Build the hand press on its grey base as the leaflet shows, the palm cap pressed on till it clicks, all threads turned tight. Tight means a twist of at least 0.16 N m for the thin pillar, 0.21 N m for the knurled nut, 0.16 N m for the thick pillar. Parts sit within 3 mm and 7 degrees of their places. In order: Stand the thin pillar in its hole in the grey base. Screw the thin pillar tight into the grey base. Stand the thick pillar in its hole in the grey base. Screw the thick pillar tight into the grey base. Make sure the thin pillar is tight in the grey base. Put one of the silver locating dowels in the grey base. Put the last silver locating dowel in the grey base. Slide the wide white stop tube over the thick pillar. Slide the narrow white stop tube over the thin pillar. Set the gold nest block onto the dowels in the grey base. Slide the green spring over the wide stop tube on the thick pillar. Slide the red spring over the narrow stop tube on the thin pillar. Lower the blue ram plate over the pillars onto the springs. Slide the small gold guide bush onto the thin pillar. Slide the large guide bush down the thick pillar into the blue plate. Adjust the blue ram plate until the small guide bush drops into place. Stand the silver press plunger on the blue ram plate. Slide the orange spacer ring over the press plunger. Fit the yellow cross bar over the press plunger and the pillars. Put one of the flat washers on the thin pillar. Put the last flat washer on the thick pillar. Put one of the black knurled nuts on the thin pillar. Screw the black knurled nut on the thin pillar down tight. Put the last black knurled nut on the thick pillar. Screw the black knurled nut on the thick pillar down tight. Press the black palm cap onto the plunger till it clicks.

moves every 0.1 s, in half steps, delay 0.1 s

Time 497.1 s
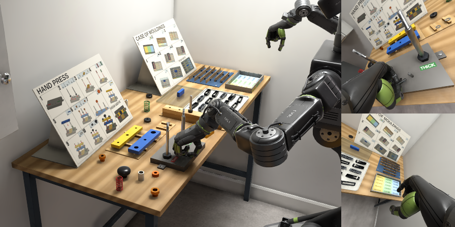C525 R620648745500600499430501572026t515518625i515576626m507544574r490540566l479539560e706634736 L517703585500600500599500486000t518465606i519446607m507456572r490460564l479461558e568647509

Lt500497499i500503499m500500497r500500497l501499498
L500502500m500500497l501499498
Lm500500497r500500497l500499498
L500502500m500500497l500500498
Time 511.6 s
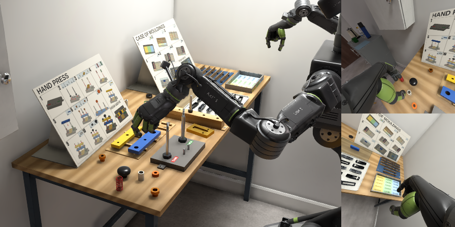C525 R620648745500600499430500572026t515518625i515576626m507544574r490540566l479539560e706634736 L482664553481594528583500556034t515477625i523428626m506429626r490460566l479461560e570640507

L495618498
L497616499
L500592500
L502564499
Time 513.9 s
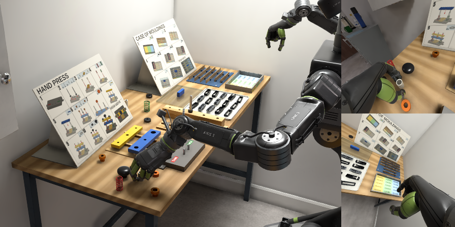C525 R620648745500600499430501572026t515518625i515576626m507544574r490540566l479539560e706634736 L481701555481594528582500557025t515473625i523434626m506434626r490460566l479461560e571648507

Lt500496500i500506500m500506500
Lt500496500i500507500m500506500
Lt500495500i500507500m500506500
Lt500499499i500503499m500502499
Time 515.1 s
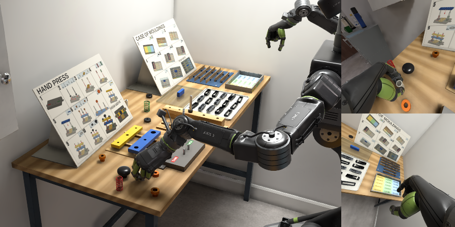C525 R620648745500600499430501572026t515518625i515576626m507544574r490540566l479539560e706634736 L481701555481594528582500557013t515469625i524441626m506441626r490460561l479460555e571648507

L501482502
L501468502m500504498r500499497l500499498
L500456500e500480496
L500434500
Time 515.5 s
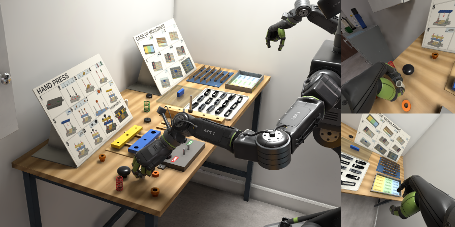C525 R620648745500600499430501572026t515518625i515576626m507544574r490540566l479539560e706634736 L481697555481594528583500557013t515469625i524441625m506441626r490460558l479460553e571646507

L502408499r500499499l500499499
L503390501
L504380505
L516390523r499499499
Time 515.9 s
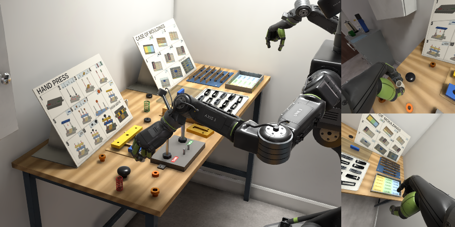C525 R620648745500600499430501572026t515518625i515576626m507544574r490540566l479539560e706634736 L481677555480594528582501557013t515469625i524441625m506441625r490459557l478459551e570642507

L533412555
L549440583
L559462598
L561478604e456514548
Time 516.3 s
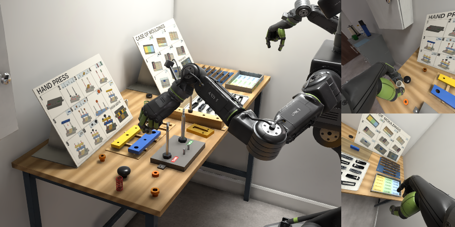C525 R620648745500600499430501572026t515518625i515576626m507544574r490540566l479539560e706634736 L489660568480594528582501557013t515469625i524441625m506441625r490458556l478458551e563643514

L562482605
L563482607
L563482607e448488572
L563482607e452458570
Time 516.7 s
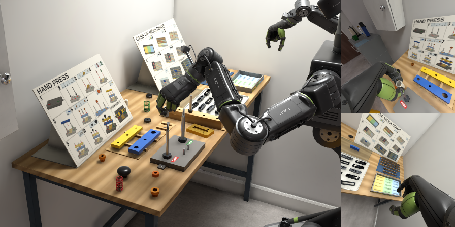C525 R620648745500600499430501572026t515518625i515576626m507544574r490540566l479539560e706634736 L502656590480594528582501557013t515469625i524441625m506441625r490458556l478458551e552644528

L564480605e455436573
L553498587e468436553
L535530554e485458529
L517542525e496482506
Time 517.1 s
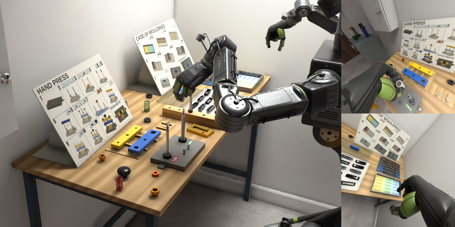C525 R620649745500600499430501572026t515518625i515576626m507544574r490540566l479539560e706634736 L514654610480594528582501557013t515469625i524441625m506441625r490458556l478458551e545633539

L505534506e501492497
L501518497e502496495
L501508497e500496496
Le503490496
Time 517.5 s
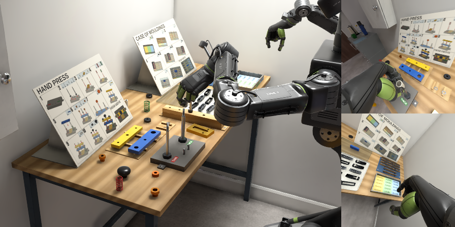C525 R620649745500600499430501572026t515518625i515576626m507544574r490540566l479539560e706634736 L515661612480594528582500557013t515469625i524441625m506441625r490458556l478458551e545632538

hold
hold
hold
hold
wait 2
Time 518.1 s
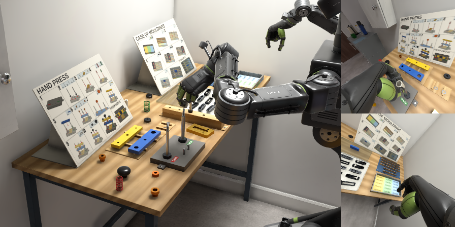C525 R620649745500600499430501572026t515518625i515576626m507544574r490540566l479539560e706634736 L516661612480594528582500557013t515469625i524441625m506441625r490458556l478458551e546631538

hold
L500498496
hold
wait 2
L497500499498500496500
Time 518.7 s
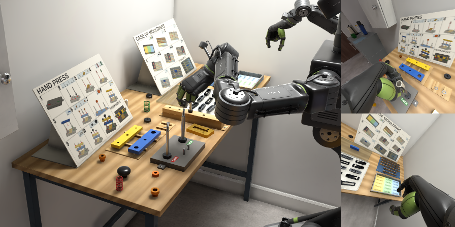C525 R620649745500600499430501572026t515518625i515576626m507544574r490540566l479539560e706634736 L516661612480594528582500557013t515469625i524441625m506441625r490458556l478458551e546631538

L494500496497500493500
L491500495496500491500e499490503
L493504495497500493500e500490500
L498508496e501496497
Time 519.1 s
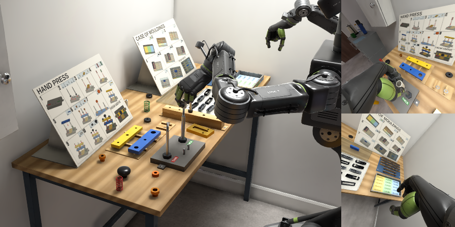C525 R620648745500600499430501572026t515518625i515576626m507544574r490540566l479539560e706633736 L514662611486596526582497557013t515469625i524441625m506441625r490458556l478458551e545629538

L501512497e501500497
L502510499e501498497
L501508497
L501510497
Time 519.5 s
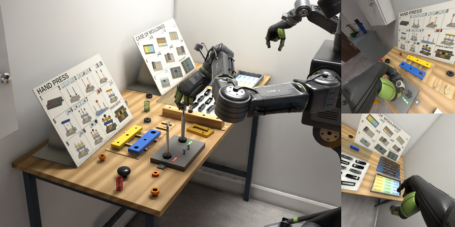C525 R620649745500600499430501572026t515518625i515576626m507544574r490540566l479539560e706634736 L514664611486596525582497557013t515469625i524441625m506441625r490458556l478458551e546629538

L499510498
L499510498
L499510498
L502512499
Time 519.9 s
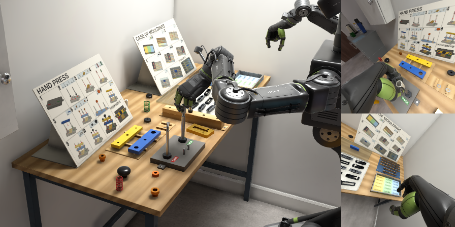C525 R620649745500600499430501572026t515518625i515576626m507544574r490540566l479539560e706634736 L514667611486596525582497557013t515469625i524441625m506441625r490458556l478458551e546630538

L502512499
L501510497
L501510497
L501510497
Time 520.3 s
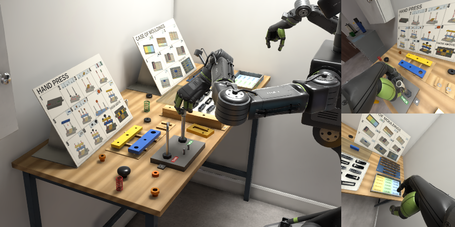C525 R620649745500600499430501572026t515518625i515576626m507544574r490540566l479539560e706634736 L514669611486596525582497557013t515469625i524441625m506441625r490458556l478458551e546631537

L499510498
L499510498
L501498497
hold
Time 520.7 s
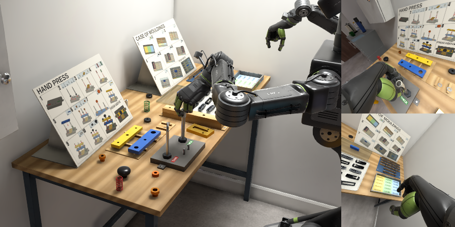C525 R620649745500600499430501572026t515518625i515576626m507544574r490540566l479539560e706634736 L514670611486596526582497557012t516469625i524441625m506441625r490458556l478458551e546632537

hold
L500500500
hold
hold
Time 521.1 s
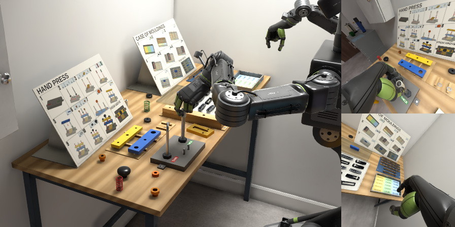C525 R620649745500600499430501572026t515518625i515576626m507544574r490540566l479539560e706634736 L514670611486596525582497557013t516469625i524441625m506441625r490458556l478458551e546632537

hold
L499498498
L501494497
L500494500
L501496502498500501500
L502500499
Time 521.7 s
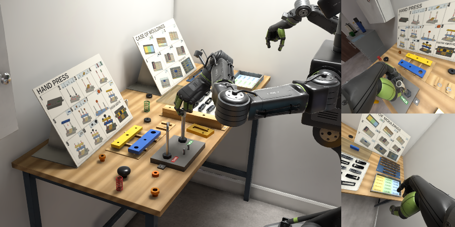C525 R620649745500600499430501572026t515518625i515576626m507544574r490540566l479539560e706634736 L514670612486596525582497557013t515469625i524441625m506441625r490458556l478458551e546632538

L501502497
L500502496
L498500496
L497500499
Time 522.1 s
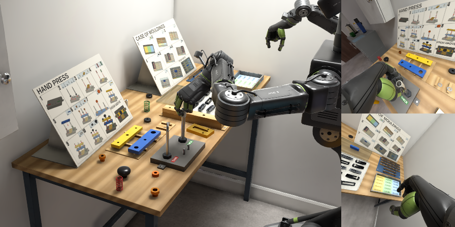C525 R620649745500600499430501572026t515518625i515576626m507544574r490540566l479539560e706634736 L514670611486596525582498557013t515469625i524441625m506441625r490458556l478458551e546632538

L499498503
hold
L503498501
L504500498t500490497i499504499m501503499r500499500
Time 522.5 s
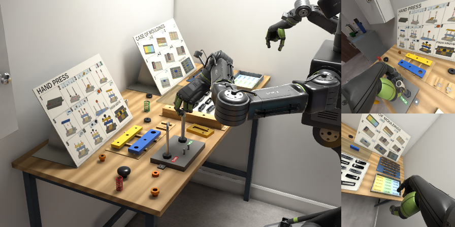C525 R620649745500600499430501572026t515518625i515576626m507544574r490540566l479539560e706634736 L514670612486596525582498557013t515469625i524441625m506441625r490458556l478458551e545632538

L505502496
L501500493
L497500495
hold
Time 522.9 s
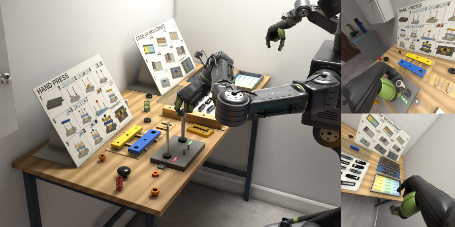C525 R620649745500600499430501572026t515518625i515576626m507544574r490540566l479539560e706634736 L514671611486596525582498557013t515468624i523440626m507440626r490457556l478458551e546632538

L497498499
L498498501
L501498502
L502500499
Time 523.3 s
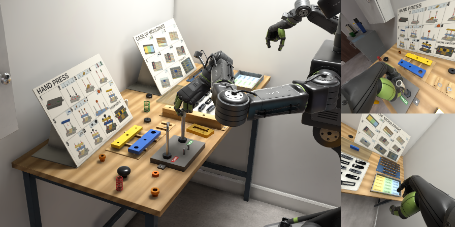C525 R620649745500600499430501572026t515518625i515576626m507544574r490540566l479539560e706634736 L514671612486596525582498557013t515468624i523440626m507440626r490457556l478458551e545632538

L504500498
L503502496
L502502495
L498500496
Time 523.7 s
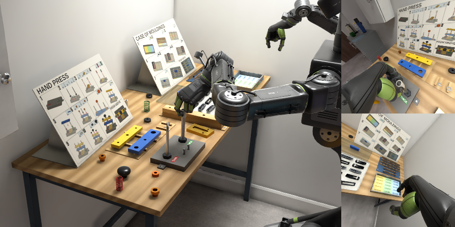C525 R620649745500600499430501572026t515518625i515576626m507544574r490540566l479539560e706634736 L515671611486596525582498557013t515468624i523440626m507440626r490457556l478458551e546632538

L496498497
L497498499
L498498501
L500502500t502491497
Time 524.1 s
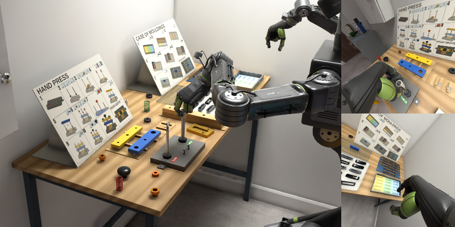C525 R620649745500600499430501572026t515518625i515576626m507544574r490540566l479539560e706634736 L514671612486596525582498557013t515468624i523440626m507440626r490457556l478458551e545632538

L501506497
hold
L501502497
hold
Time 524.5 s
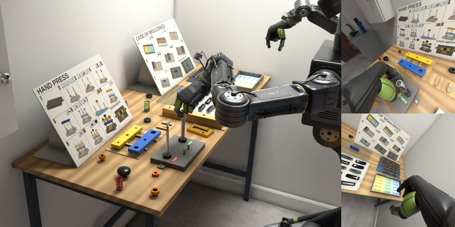C525 R620649745500600499430501572026t515518625i515576626m507544574r490540566l479539560e706634736 L514672612486596525582498557013t516468624i523440626m507440626r490457556l478458551e546633538

hold
L499514498
L499532498
L499546498
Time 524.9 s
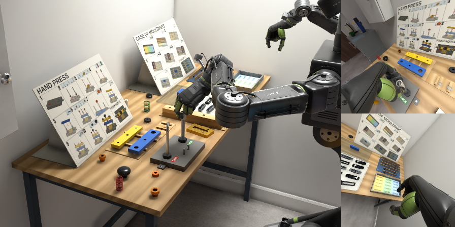C525 R620649745500600499430501572026t515518625i515576626m507544574r490540566l479539560e706634736 L514675612486596525582498557013t516469624i523441626m507441626r490457556l478458551e546634538

L498554496
L498558496e502516499
L499556498500500500500e501514502
L497546499e501516502
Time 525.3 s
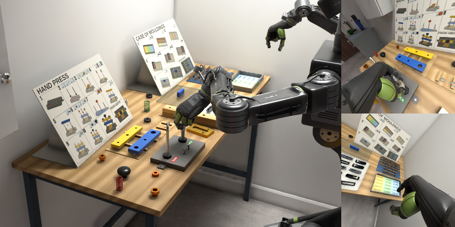C525 R620649745500600499430501572026t515518625i515576626m507544574r490540566l479539560e706634736 L515687612486596525583498556013t516469624i523441625m507441625r490457556l478458551e546638538

L498536496e503520501
L498520496500500500500e501508502
Le500500500
hold
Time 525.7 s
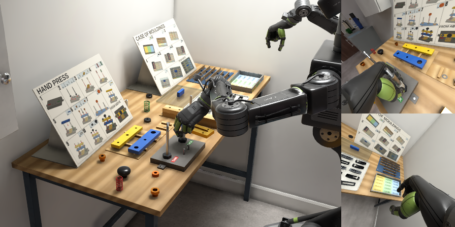C525 R620649745500600499430501572026t515518625i515576626m507544574r490540566l479539560e706634736 L515692612486596524583498556013t516469624i523442625m507441625r490457556l478458551e546641538

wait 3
L496502497
L496506497
L499510498t500489498i500502500
L499510498
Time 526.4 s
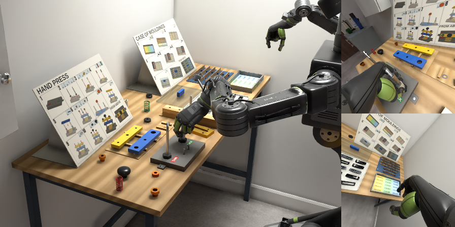C525 R620649745500600499430501572026t515518625i515576626m507544574r490540566l479539560e706634736 L514693612486596524583498556013t516470624i523442625m507442625r490457556l478458551e546641538

hold
hold
L499500498
hold
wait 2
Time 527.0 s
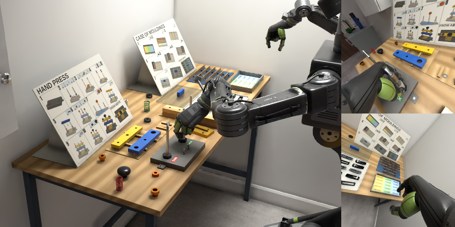C525 R620649745500600499430501572026t515518625i515576626m507544574r490540566l479539560e706634736 L515693612486596524583498556013t516469625i524441626m507441625r490457556l478458551e546641538

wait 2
L496500497t500494498i500502499m500502499
Lt500499500i500501500m500501500
Lt500502500i500498500m500498500
Lt500503500i500495500m500495500
Lt500508500i500488500m500489500r500501502l500501501
Lt500508499m500490500
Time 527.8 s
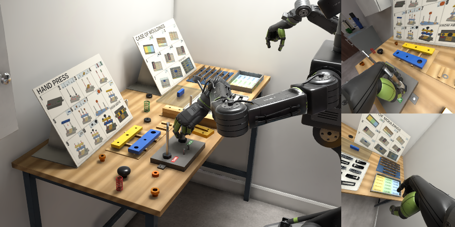C525 R620649745500600499430501572026t515518625i515576626m507544574r490540566l479539560e706634736 L514694612486596524582498556023t516474625i524436626m507436625r490457557l478459552e546641538

Lt500505499r500502506l501502505
Lt500499499i500498499m499498500r500501504l500500504
Ll500501503
Lr500500502l500500502
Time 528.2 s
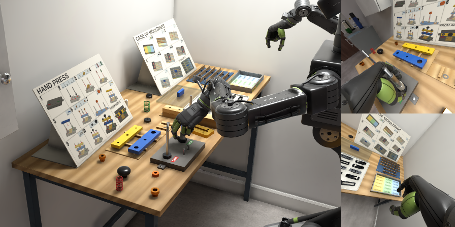C525 R620649745500600499430501572026t515518625i515576626m507544574r490540566l479539560e706634736 L514694612486596524583498556032t516477624i524430625m506430625r490459562l478460556e546641538

L502494499r500500502
L502484499i500501500r500500502l501500502
L501466497r500500502
L501442497r500500502l501500502
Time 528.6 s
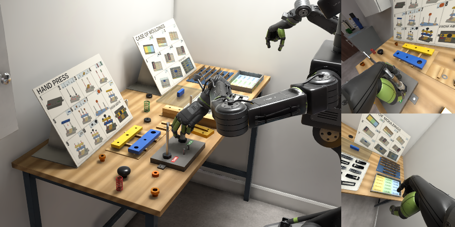C525 R620649745500600499430501572026t515518625i515576626m507544574r490540566l479539560e706634736 L514690612486596524583498556031t516476624i524430625m506430625r490459564l478461558e546640538

L499418498
L500394500r500501501
L502388499e494450505
L504402498e499440503
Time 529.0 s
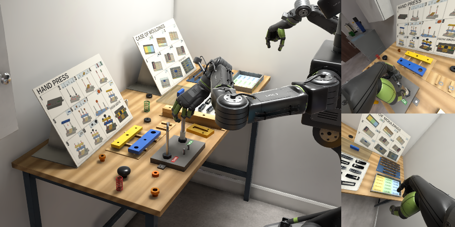C525 R620649745500600499430501572026t515518625i515576626m507544574r490540566l479539560e706634736 L514670612486596524582498556031t516476624i524431625m506430625r490460566l479461559e545632538

L501432497e501450502
L501468497e501476502
L499490498e501490497
hold
